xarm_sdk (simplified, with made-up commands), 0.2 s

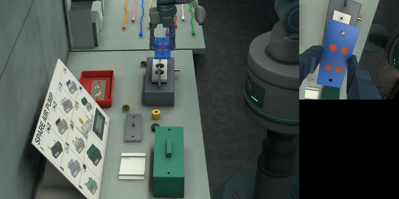R 454 -111 218, -8 4 -100, -93 34 9, 55. Camera 965 1348 1146, -22 -77 -60, -95 30 -2
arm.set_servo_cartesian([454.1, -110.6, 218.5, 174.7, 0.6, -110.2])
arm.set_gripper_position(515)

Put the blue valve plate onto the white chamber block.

arm.set_servo_cartesian([454.8, -147.1, 183.1, 174.9, -0.1, -110.2])
arm.set_gripper_position(422)
